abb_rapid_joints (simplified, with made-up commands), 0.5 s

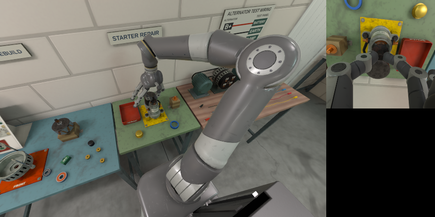R joints 80 33 93 111 -60 87 -87, 499 -61 211, 1 0 -100, 7 100 0, 8, tips 0 -17 175, 30 114 166, 0 14 177, -30 114 166. Torso joints 706. Camera 9 122 722, 58 -29 -76, -45 -89 0
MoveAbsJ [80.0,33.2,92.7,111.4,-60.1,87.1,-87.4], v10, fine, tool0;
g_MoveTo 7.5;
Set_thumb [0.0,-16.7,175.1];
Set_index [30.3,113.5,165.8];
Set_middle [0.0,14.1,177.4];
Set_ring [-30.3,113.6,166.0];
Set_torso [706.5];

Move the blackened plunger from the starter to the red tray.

MoveAbsJ [82.0,29.7,97.3,103.4,-59.6,97.7,-95.0], v150, fine, tool0;
g_MoveTo 0.0;
Set_thumb [0.0,-0.7,167.9];
Set_index [30.3,98.6,175.1];
Set_middle [0.0,-12.3,164.3];
Set_ring [-30.3,100.2,174.4];
Set_torso [705.5];
